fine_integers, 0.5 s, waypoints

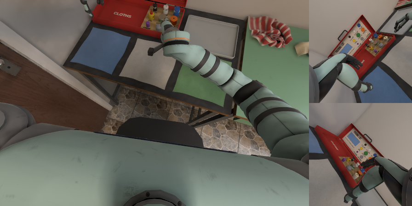R 539 36 138, 39 10 -91, 90 18 40, 81, tips 13 -10 103, 18 89 104, 3 90 105. L 527 286 249, 0 0 -100, -97 23 0, 54, tips 13 -6 104, 18 -73 106, 3 -72 105. Base. Head 8 66. Camera 109 10 549, 29 6 -95, 14 -99 -2
53859,3554,13804,18035,22131,4859,8060,1270,-1044,10327,1779,8912,10423,345,8974,10524,52728,28553,24876,19460,-24642,40,5395,1286,-598,10437,1796,-7274,10567,301,-7231,10508,0,0,0,1398,11517

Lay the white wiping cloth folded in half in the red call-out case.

48839,396,8943,24110,20120,26,8060,1258,-1031,10331,1784,8896,10429,337,8960,10529,52855,28221,24619,19385,-24769,22,5426,1295,-573,10435,1792,-7294,10566,305,-7251,10511,-9,-2,7,1404,11512
